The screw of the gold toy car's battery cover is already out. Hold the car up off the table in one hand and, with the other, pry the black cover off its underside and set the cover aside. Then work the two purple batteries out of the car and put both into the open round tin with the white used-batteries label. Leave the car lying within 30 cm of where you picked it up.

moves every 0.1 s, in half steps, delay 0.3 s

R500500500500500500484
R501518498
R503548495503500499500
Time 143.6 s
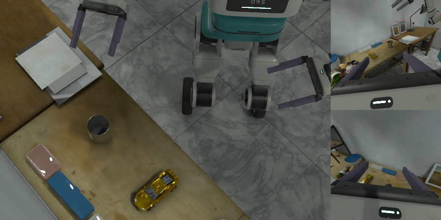C564 R447823455475539411410523536128e451859554 L595862444406530484483501599128e709866504

R507580490504502498500
R508602488506504499500
R509614489506502499500e539552547
R510618488506502499500e540546548
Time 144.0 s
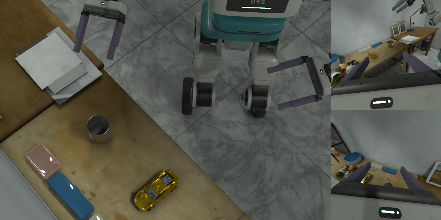C564 R448836453474541413410523537112e453865557 L595862444406530484483501599128e709866504

R510618488507502497500e540540541
R510618488507502497500e539536535
R512614486507502497500e532530528
R515610481507504497500e523522515
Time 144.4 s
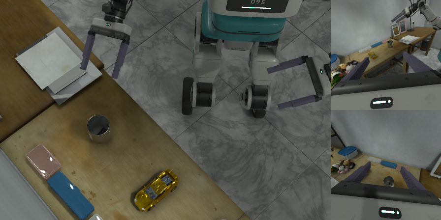C564 R450861450473545415411523540112e462875567 L595862444406530484483501599128e709866504

R521598471509506497500
R529584459512506496500
R541568445516506494500
R551552433520508492500
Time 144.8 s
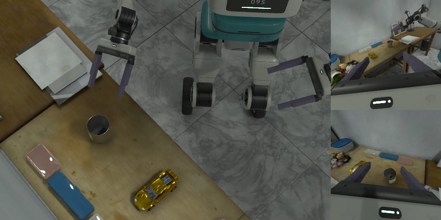C564 R453882446472550418413522544112e467880569 L595862444406530484483501599128e709866504

R551536433519508493500
R542524444518506495500e460458393
R537518450515506495500e473458403
R535518454513506494500e495484409
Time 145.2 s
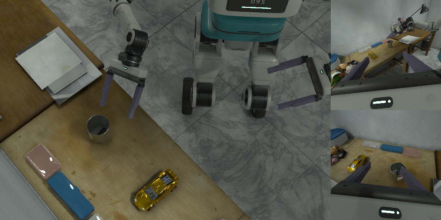C564 R463894432470561427417520551112e457876548 L595862444406530484483501599128e709866504

R538520449516506494500
R548522438517506492500
R555520431519506493500
R562524424520508492500e561506375
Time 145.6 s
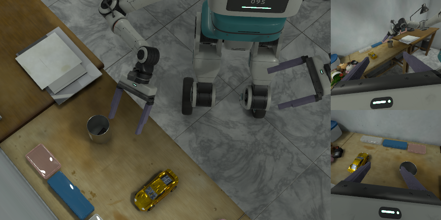C564 R472899420468571438421516559112e457874527 L595862444406530484483501599128e709866504

R568526415522510493500e555470373
R569526414523510491500e557446377
R568524415523510491500e565436387
R563524419520510492500e576440399
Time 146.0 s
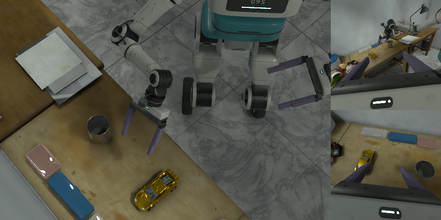C564 R483904405468581451425510566112e470875499 L595862444406530484483501599128e709866504

R558522423519508493500e590446411
R550518435514506493500e589456429
R540514450512506493500
R523510472
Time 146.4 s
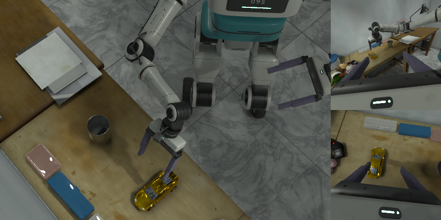C564 R498909385469590470431501573112e487862476 L595862444406530484483501599128e709866504

hold
hold
hold
hold
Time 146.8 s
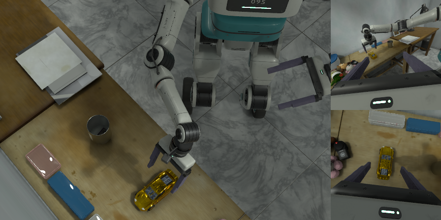C564 R502910380470592474433499574112e499857468 L595862444406530484483501599128e709866504

hold
R495524497500500500493
R490546493
R486562488
R483566486
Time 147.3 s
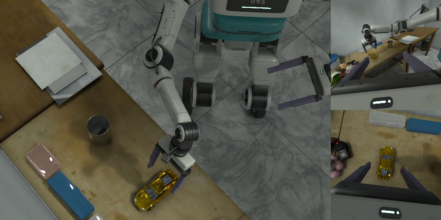C564 R502911380471592473433500574112e499858469 L595862444406530484483501599128e709866504

R484564485
R484554485
R489542488
R491528492
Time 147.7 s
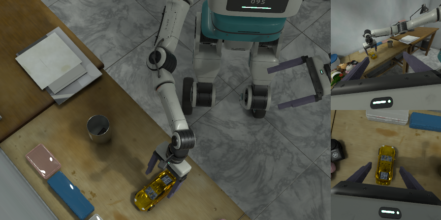C564 R499925378471592474433499574105e503860468 L595862444406530484483501599128e709866504

R494514494
R499504497
hold
R499500502500500500460
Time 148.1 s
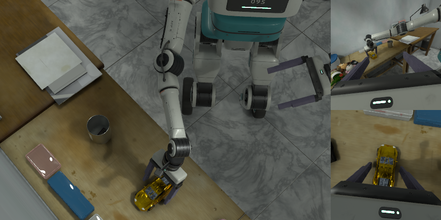C564 R496933375471592474433500574105e509860467 L595862444406530484483501599128e709866504

R500500500500500500460
R500500500500500500460
hold
R500500500500500500460
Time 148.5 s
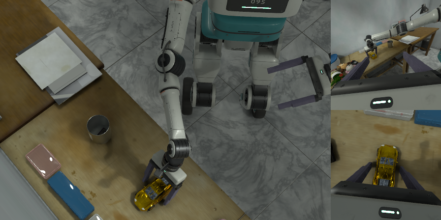C564 R496933375471592474433500574105e508860467 L595862444406530484483501599128e709866504

R500500500500500500460
R500500500500500500490
R500500500500500500490
R500500500500500500490
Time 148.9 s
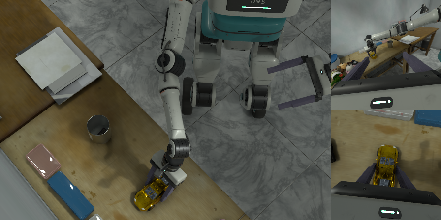C564 R496933375471592474433500574072e509860467 L595862444406530484483501599128e709866504

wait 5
R499474497498494499500
R499446497497486501500
R501420498493480503500
R504410498492474504500
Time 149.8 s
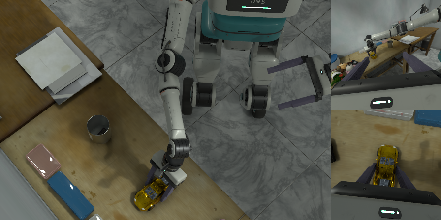C564 R496933375471592474432500574072e506860467 L595862444406530484483501599128e709866504

R506420502491466503500
R508434505489460505500
R512450510487454506500
R518462512486448507500
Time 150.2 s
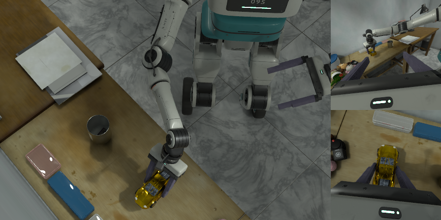C564 R497915374474589464421501561072e492859472 L595862444406530484483501599128e709866504

R519468515484446506500
R519468515484446506500
R519466515484448506500
R521466516486448507500 L497500498503500499460
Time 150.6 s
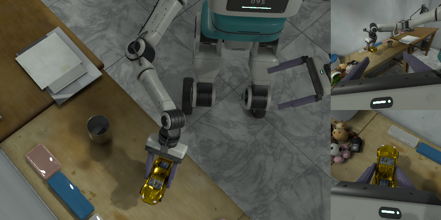C564 R500905377486584447404501528072e477861482 L595862444406530484483501599128e709866504

R520468518486446507500 L484504485512496500460
R520466518484446506500 L466506468523494501460
R521468519484446506500 L450510453533492500500
R522470521486446507500 L437512442540490500460
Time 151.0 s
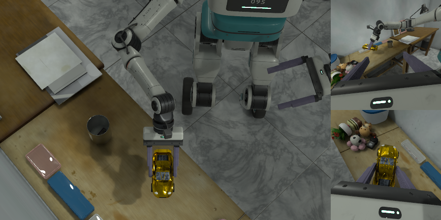C564 R504898381505576436401497488072e467860492 L594862443406530484483499599128e708867502

R522472524486448507500 L432514439545488501466
R522474524484448506500 L436514441545486501500
R520482525487456506500 L446510450539488499500e455476442
R515488522489464505500 L456508461531492501500e482436450
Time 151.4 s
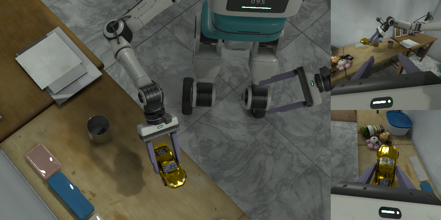C564 R509891385528570434414488451072e461858499 L582864433407533487478472593088e695869486

R516490520489468505500 L462506463526492500500e495412456
R516492523489464505500 L459508456531490501500e482410455
R521490530487456506500 L446512448538490501500e454412446
R525488535486448507500 L440514439543488500500e430420442
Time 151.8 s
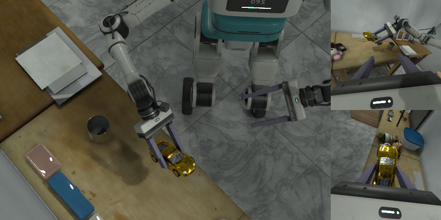C564 R513888390546565439434479428072e459858502 L570866423407536491472448581088e689858474

R525486538485446509500 L437512435546486499500e418436451
R523486534486452507500 L444510444540488500500e417454462
R516490527488464504500e509506489 L454506458531490501500e429466473
R511498519493476503500 L472506474519492500500e456478483
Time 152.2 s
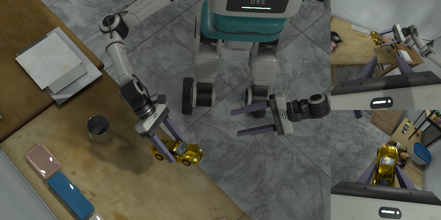C564 R518886397562562451463468413072e459859501 L558869411408538496467427559066e674842463

R504500508e504508493 L487502487e482492495
hold
hold
hold
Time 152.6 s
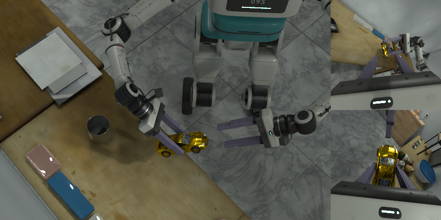C564 R521884402570561463485461409072e461860499 L550871403408539498464416541066e664837459

hold
L476510501500500500490
L451522499
L438526500
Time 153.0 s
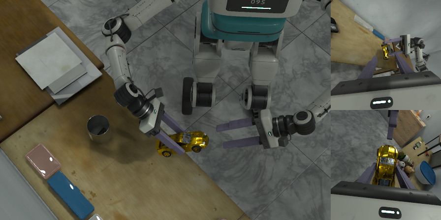C564 R521884402570561463485461409072e461860499 L550870403408539497464417541066e664837459

L441526499
L441524499
L445522497
L467514500
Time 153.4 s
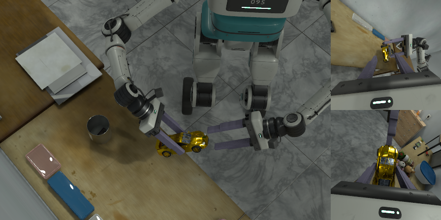C564 R521884402570561463485461409072e461860499 L539875403408539498464416541058e653841457

L490504501
hold
L500500500500500500460
L500500500500500500460
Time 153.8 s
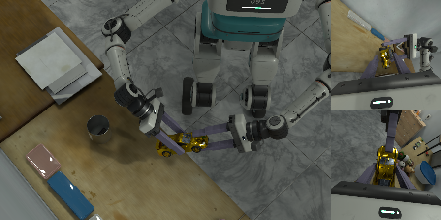C564 R521884402570561463485461409072e461860499 L530879403408539498464416541056e646843456

L500500500500500500460
hold
L500500500500500500461
hold
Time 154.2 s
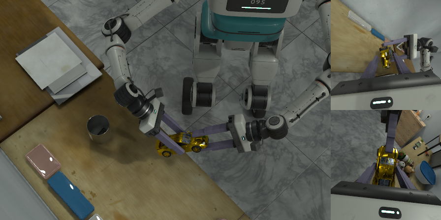C564 R521884402570561463485461409072e461860499 L530879403408539498464416541039e646843456

hold
hold
hold
hold
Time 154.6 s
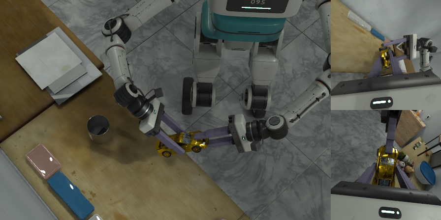C564 R521884402570561463485461409072e461860499 L530878403408538498464416541028e646843456

R500498500500500500528
hold
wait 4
R487492508
R466472519
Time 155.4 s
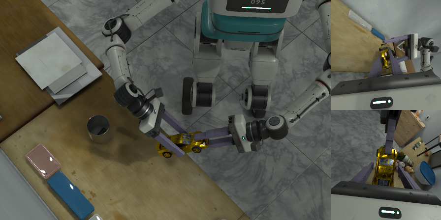C564 R521884402570561463485461409100e461860499 L530879403408539498463417541028e646843456

R449458526
R447452530
R448454528 L500498500483508501500
R448454528 L500498500451522499500
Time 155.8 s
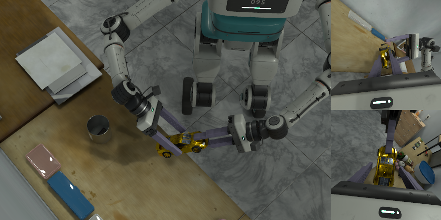C564 R516880404570561462485461409100e458857503 L530879403408539498463417541028e646843456

R461464522501500503460 L500498500425532498500
R487482508500502507460 L500500500407538499500
R510498499502504511460 L500500500402542500500
R519502496503506514500 L500500500400544499500
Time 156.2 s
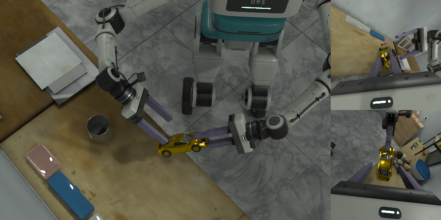C564 R505870411570561462485461409100e454852508 L530879403408540498468430564028e646845457

R521500497502506516500 L500498500398544498500
R521500497502506516466 L500498500398542498500
R519500496503506517500 L500498500400542499500e501512503
R518500498503508517500 L499500502400544499500
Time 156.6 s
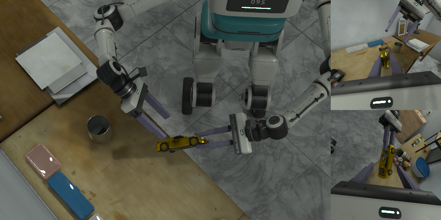C564 R507869411562568461486461409060e454851506 L530879403408539498500505600028e645850457

R520500499502508516500 L500498500398544498500
R520500499502506516500 L500500500398542498500
R519500496503506517500 L500498500398542498500
R518500495502506516500 L500500500398544498500e497512505
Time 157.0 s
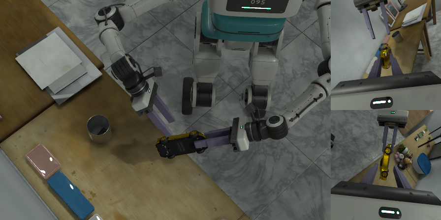C564 R511869410552575459486461409044e456849503 L530879403408539498526564572028e644854458

R517502497501506513500 L500498500406540498500
R515506495501504510500 L500498500413536498500
R513508494501502506500 L499498502436528499500
R510514492501500503500 L499500502471514500500
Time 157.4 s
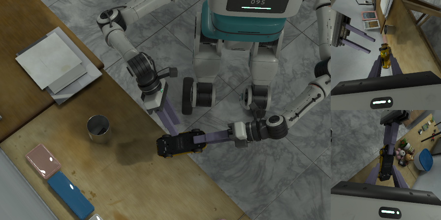C564 R515869409541581458486461409044e459847498 L530879403408539498539592498028e644857459

R507516493
R506514494
R504508498
R501502498
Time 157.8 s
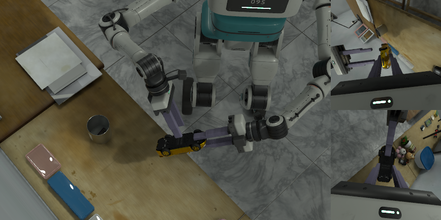C564 R517871408537583458486461409044e460848495 L530879403408540498537583458028e643858459

hold
hold
hold
R509508494502500501492
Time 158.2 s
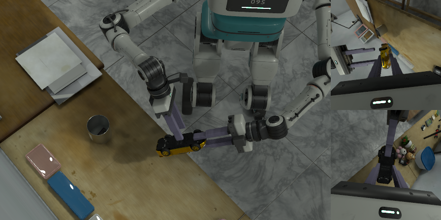C564 R518873407537583458486461409044e460848495 L530879403408540498537583459028e643858459

R515518488501500503500
R516524487
R512522489 L500498500
R508516491
R506512494
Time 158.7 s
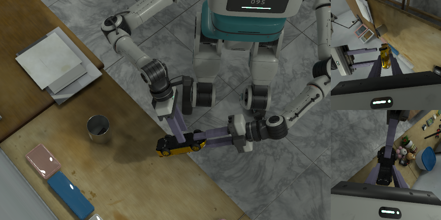C564 R520876405536584459487461409041e462849493 L530879403408540498537583459028e643858459

R504510498
R504506498
hold
hold
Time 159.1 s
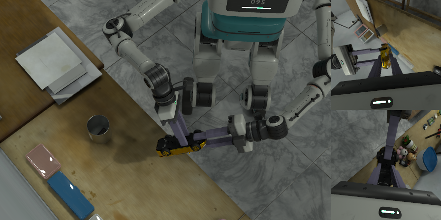C564 R522879404536584459487461409036e463850492 L530879403408540498537583459028e643858459

R500502500500500500464
hold
hold
hold
L499496502
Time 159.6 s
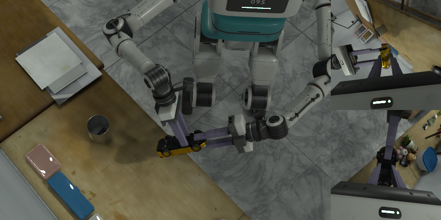C564 R522879404536584459487461409026e463851492 L530879402408540498538583459028e643858459

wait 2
R501500503
R499496504
R498494503
R498494503
R498494503
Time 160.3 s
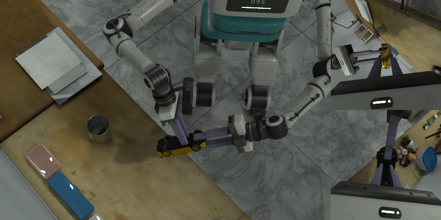C564 R522878404536584459487461409023e463850492 L530879403408540498537583459028e643858459

R498494503500500500540
R499496502500500500540
R499498502500500500540
R500498500500500500537
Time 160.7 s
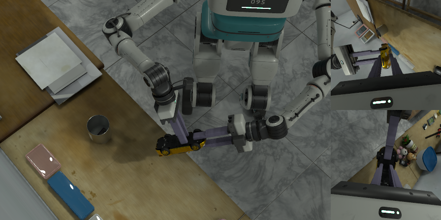C564 R521877404536584459487461409023e463850493 L530878403408539499536584459028e643858459

hold
hold
hold
hold
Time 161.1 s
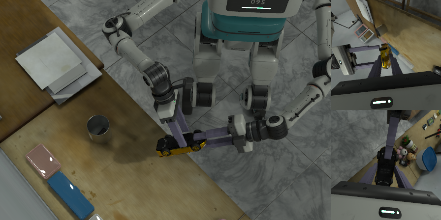C564 R521877405536584459487461409063e463850493 L530879403408540498537583459028e643858459

hold
R498504499
R497508498
R495510497
R497508498
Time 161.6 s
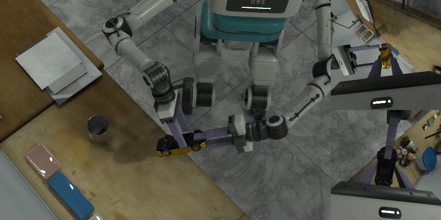C564 R521877404536584459487461409068e463850493 L530879403408540498537583459028e643858459

hold
hold
R500500500500500500460
R500500500500500500460
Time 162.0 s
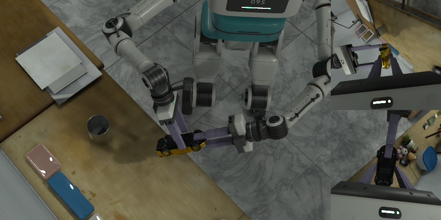C564 R520879404536584459487461409068e463850493 L530879403408540498537583459028e643858459

R500500500500500500460
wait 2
R500498500500500500490
R500498500500500500490
R500500500500500500490
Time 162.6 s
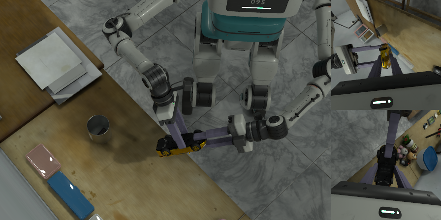C564 R520879404536584459487461409056e463850493 L530879403408540498537583459028e643858459

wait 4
R503498502
R506496502
R509494501
R509492501
R507490504
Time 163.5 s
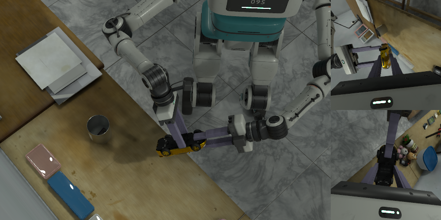C564 R521879404536584459487461409056e463850493 L530879403408539498536584459028e643858459

R496486507
R484474513
R474466519500502500500
R462468518502510501500
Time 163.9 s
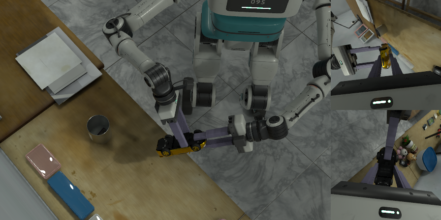C564 R522877405536584459487461409056e463850492 L530879403408540498537583459028e643858459

R451476516506518502500
R432494505508526503500
R413512493509532504500
R407528485511536502500
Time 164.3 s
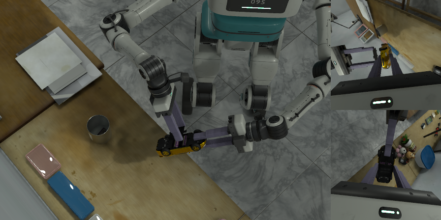C564 R515871408533584458482462409056e459846496 L530879403408539498537583459028e643858459

R409536481509538504500
R416546483511536505500
R423554486511536505500
R434566488508536505500
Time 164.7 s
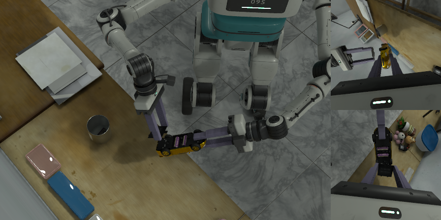C564 R497874406522588457461468414056e457846499 L530879403408540498537583459028e643858459

R443576489508536505500
R448584492509536504500
R452586493509536504500
R455586492509536504500
